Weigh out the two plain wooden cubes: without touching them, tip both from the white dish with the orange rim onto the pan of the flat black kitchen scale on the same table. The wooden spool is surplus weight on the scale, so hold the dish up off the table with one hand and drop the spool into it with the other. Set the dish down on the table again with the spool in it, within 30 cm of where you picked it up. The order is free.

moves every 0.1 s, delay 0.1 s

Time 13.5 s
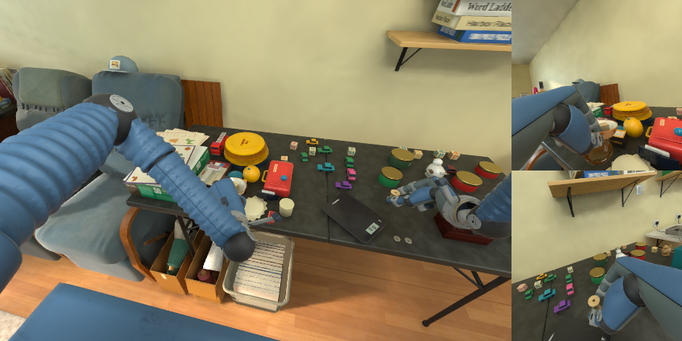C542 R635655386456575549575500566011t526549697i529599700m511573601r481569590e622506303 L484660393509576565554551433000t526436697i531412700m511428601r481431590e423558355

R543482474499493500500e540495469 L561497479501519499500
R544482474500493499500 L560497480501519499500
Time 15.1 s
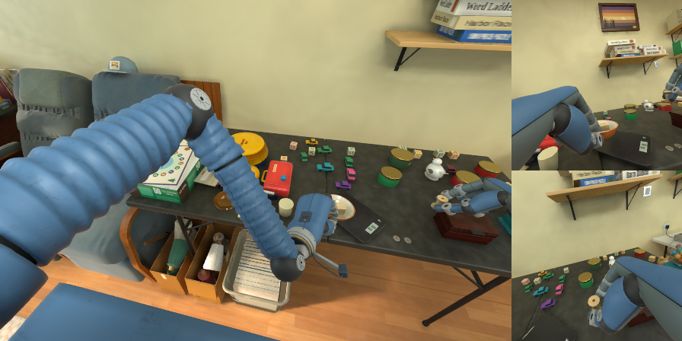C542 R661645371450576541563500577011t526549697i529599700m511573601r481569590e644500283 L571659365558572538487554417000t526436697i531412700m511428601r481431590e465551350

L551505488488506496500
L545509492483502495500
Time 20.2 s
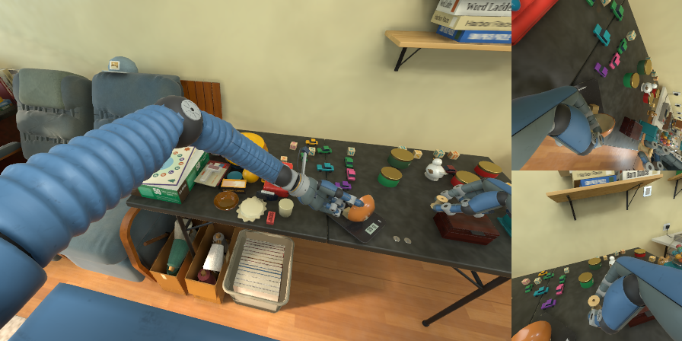C542 R660646370450576541563500577011t527549697i529599700m511573601r481569590e644500282 L595660383590502456480414453000t527437697i531413700m511428601r481431590e458558352

L500492496504500502500
L502485493508501504500
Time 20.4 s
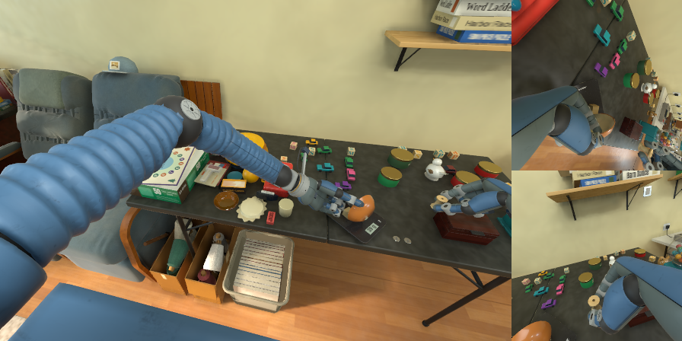C542 R660646370450576541563500577011t527549697i529599700m511573601r481569590e644500282 L595660383590503457480414453000t527437697i531413700m511428601r481431590e457558352

L504476488514502507500
R497497499 L503472485517503509500
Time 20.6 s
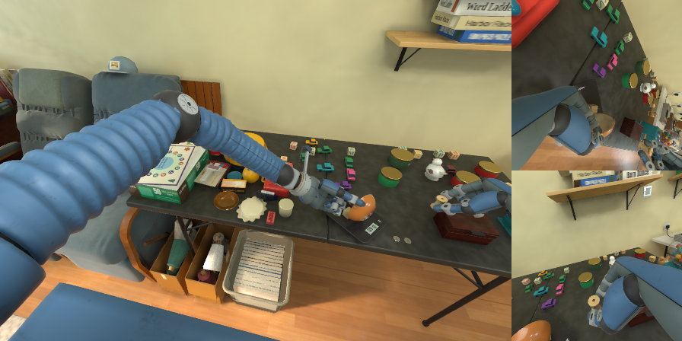C542 R660646370450576541563500577011t527549697i529599700m511573601r481569590e644500282 L596658382590507457482416448000t527437697i531413700m511428601r481431590e457555352

R488497502500497499500t504520494 L498472484520503509500
R475496506500494499500 L492476486520502509500
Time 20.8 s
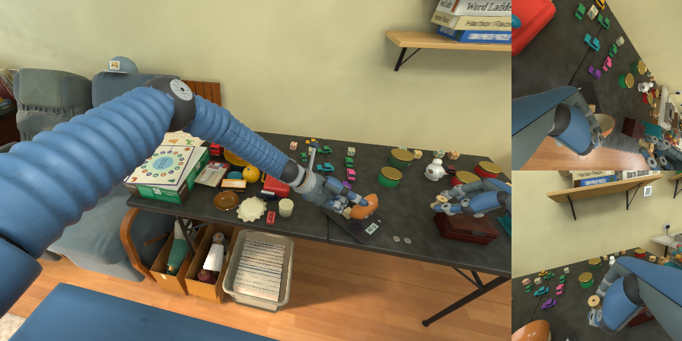C542 R660646370450576541563500577011t527549697i529599700m511573601r481569590e644500282 L597654379588517457486421440000t527437697i531413700m511428601r481431590e455549353

R458495511500490499500 L482483490521502508500
R446493515500487500500 L474489493520502508500
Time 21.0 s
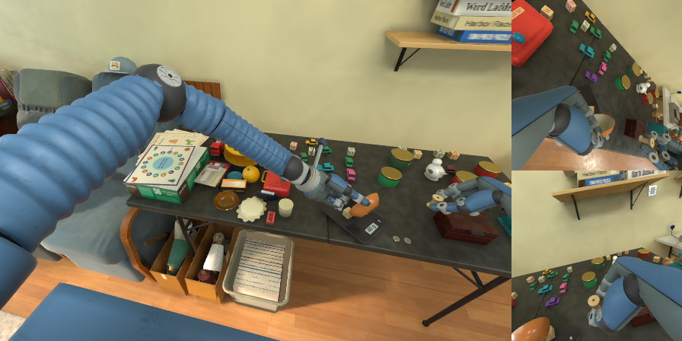C542 R655645372448576539560500580011t528549697i529599700m511573601r481569590e643500284 L595651378587528459490429430000t527437697i531413700m511428601r481431590e451543354

R439493516500485500500 L468495496521501507500e460514505
R437493517500484500500 L466498497521501506500e460521504
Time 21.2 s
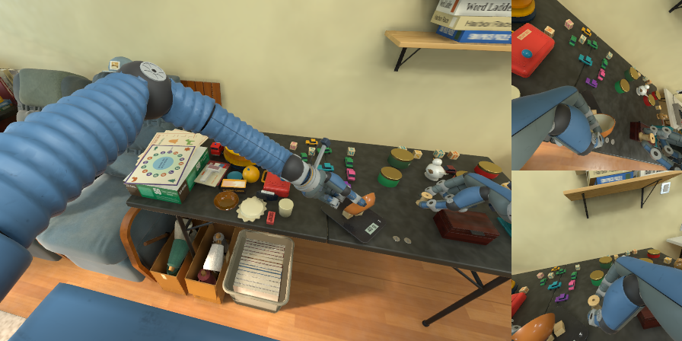C542 R646644374445576535553500584011t528549697i529599700m511573601r481569590e640499285 L590650377585538463494438422000t527437697i531413700m511428601r481431590e445542355

R437493516500483500500 L465500497521501506500e460525502
R437492517500483500500 L466499498520501506500
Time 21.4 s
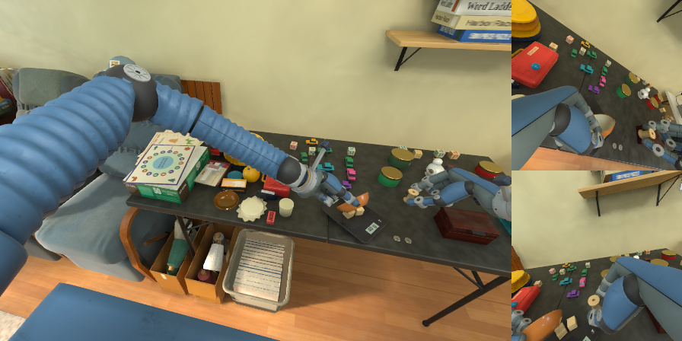C542 R636643377443576529545500589011t528549697i529599700m511573601r481569590e637498288 L585649377583547469497449414000t527437697i531413700m511428601r481431590e437544356

R437492517500483500500 L466499498520500506500
R437494517500483500500 L466501498521500506500
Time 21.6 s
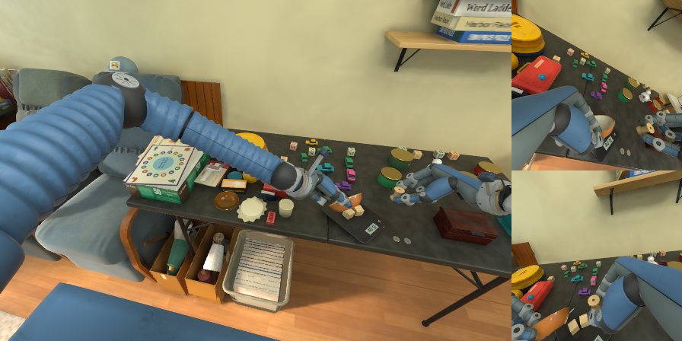C542 R625643380440576523536500593011t528549697i529599700m511573601r481569590e634499291 L579651378581554475499460408000t528437697i531413700m511428601r481431590e431549356

R437494517500483500500 L466502497521500505500
R437492517500484500500 L467501497521500506500
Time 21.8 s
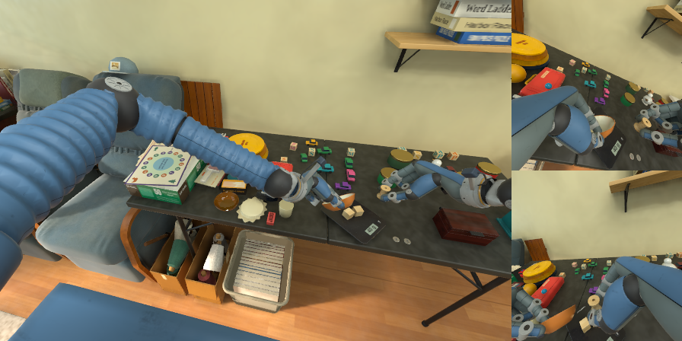C542 R615643382438577517526500596011t528549697i529599700m511573601r481569590e630499294 L573652378578560483501472404000t528437697i531413700m511428601r481431590e426550356

R436492517500484500500 L467502496521500506500
R436493517501484500500 L468502496521500506500e488511499
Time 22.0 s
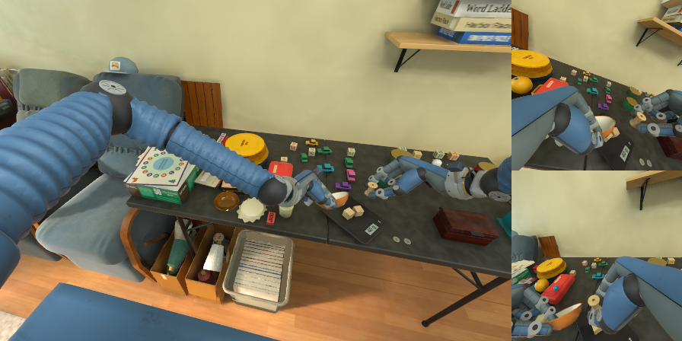C542 R604642385437577510517501599011t528549697i529599700m511573601r481569590e625499298 L567652378576565492502485401000t528437697i531413700m511428601r481431590e423552356

R436493517501484500500 L468503497521500507500e489512499
R437493517501484500500 L467503497521499507500
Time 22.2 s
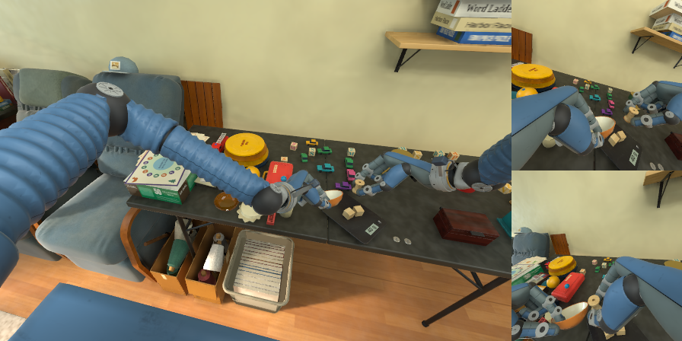C542 R593640388436577504507500600011t528549697i529599700m511573601r481569590e619499301 L562652378573568501503498400000t528437697i531413700m511428601r481431590e421552355

R436492518501484500500 L467502497521499507500
R436492518500484500500t501520494 L467503496521499507500
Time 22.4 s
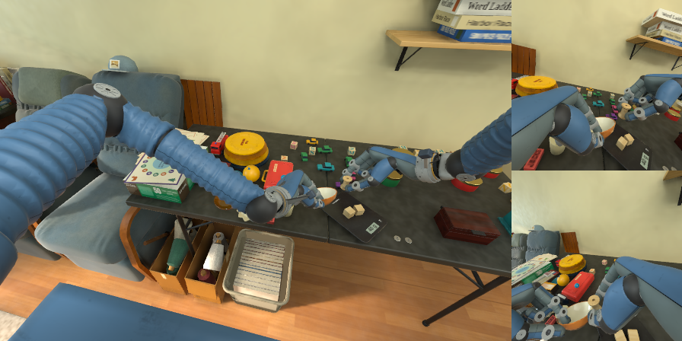C542 R583639391436577498497500600011t528549697i529599700m511573601r481569590e613499304 L556651379570571510503511401000t528437697i531413700m511428601r481431590e419553355

R435494517500484500500 L466505497521500507500
R436494517501484500500 L466505497521500507500
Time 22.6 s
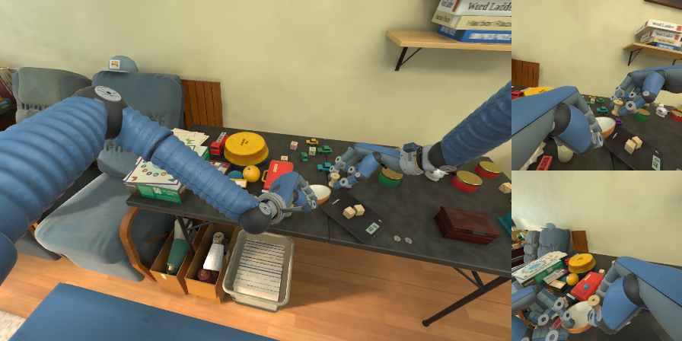C542 R572638394436577491487501599011t527549697i529599700m511573601r481569590e607501308 L550651379567572520503524403000t528437697i531413700m511428601r481431590e418554355

R438498515501485500500 L465505497521499507500
R442503512501487500500 L465505497521499507500
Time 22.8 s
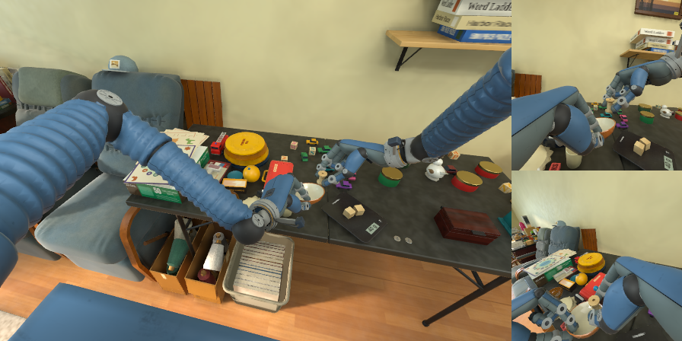C542 R562637396438577485477501597011t527549697i529599700m511573601r481569590e599503311 L545652379564571529502536407000t528437697i531413700m511428601r481431590e418556355

R453513506501491500500 L470505497519499506500e498517498
R465521500501495500500 L476505497515499505500
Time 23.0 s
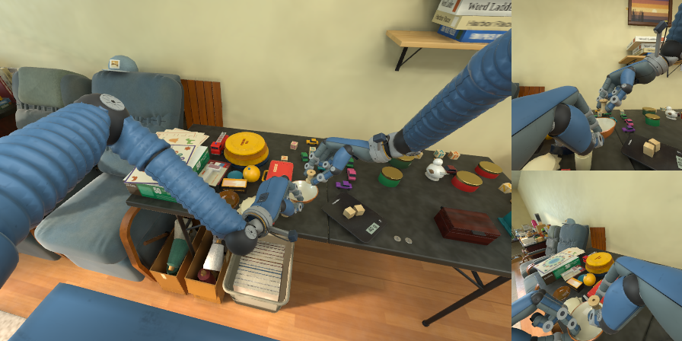C542 R552638398440577479469501595011t527549697i529599700m511573601r481569590e593506314 L539653379561570538501547412000t528437697i531413700m511428601r481431590e418558354

R478527495e498530511 L485504498509499503500
R486528493
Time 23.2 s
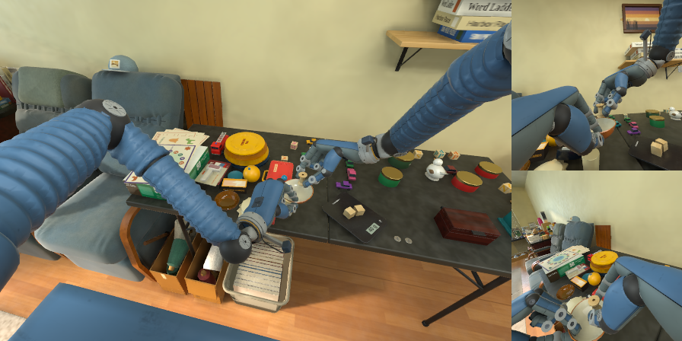C542 R547642398441577477465502594011t527549697i529599700m511573601r481569590e589510316 L535653379559568544500555416000t528437697i531413700m511428601r481431590e418560354

R491525493 L499501499501500501500
R494520494
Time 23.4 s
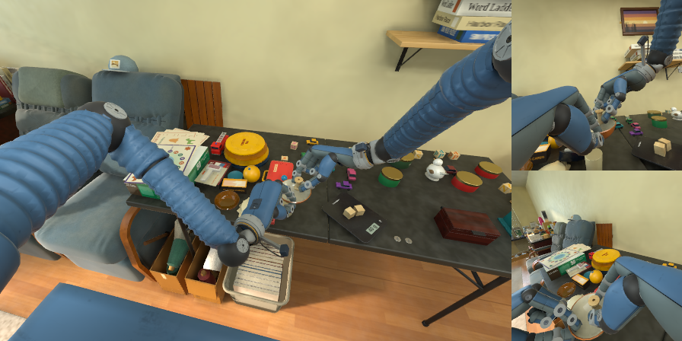C542 R544647397441577477465501594011t527549697i529599700m511573601r481569590e589513317 L533654380559567546500556417000t528437697i531413700m511428601r481431590e417562354

R497512496
hold
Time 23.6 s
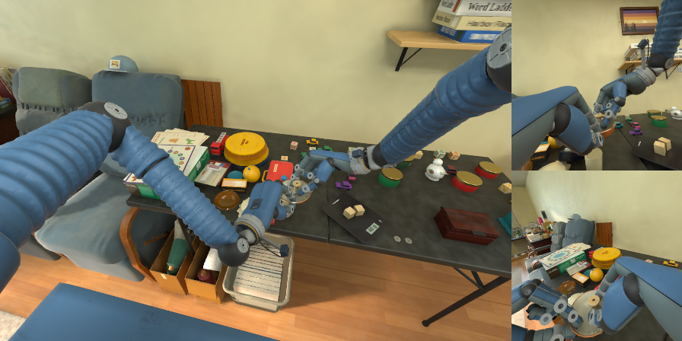C542 R543651397440577477466501594011t527549697i529599700m511573601r481569590e589516318 L533654380558567545500556417000t528437697i531413700m511428601r481431590e417562354

hold
hold
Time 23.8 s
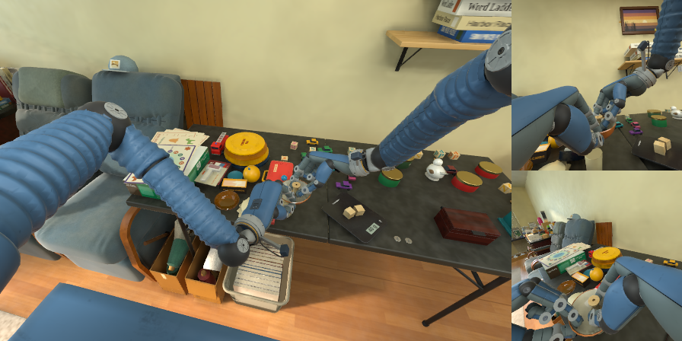C542 R542652397440577478466501594011t527549697i529599700m511573601r481569590e590517318 L533654380558567545500556417000t528437697i531413700m511428601r481431590e417562354

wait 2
R501498498
R502499498 L501499499
hold
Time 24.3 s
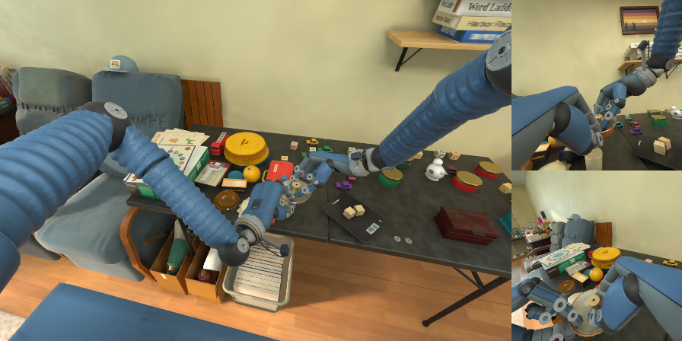C542 R542652397440577478466501594011t527549697i529599700m511573601r481569590e590517318 L533654380558568545500556417000t528437697i531413700m511428601r481431590e417562354

hold
L501498498
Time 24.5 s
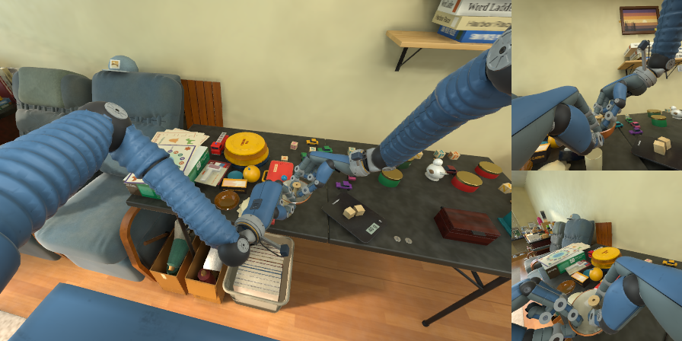C542 R543652396440577478466501594011t527549697i529599700m511573601r481569590e590517318 L534654380558568545499556417000t528437697i531413700m511428601r481431590e418562354

R500498498
hold
Rt502517495i503481494
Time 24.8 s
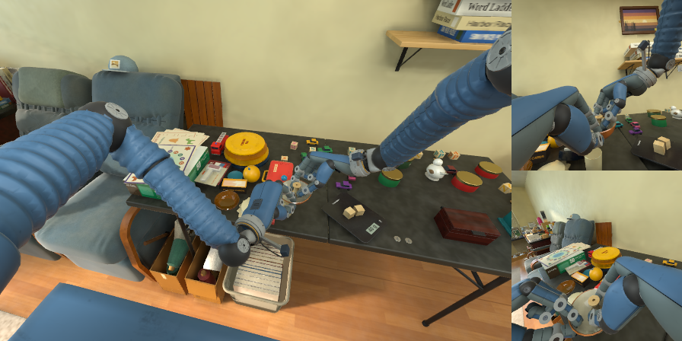C542 R543652396440577478466501594011t527549697i529599700m511573601r481569590e590517318 L534654380558568545499556417000t528437697i531413700m511428601r481431590e418562354

Rt500507498i501492498
Rt500499500i500501500
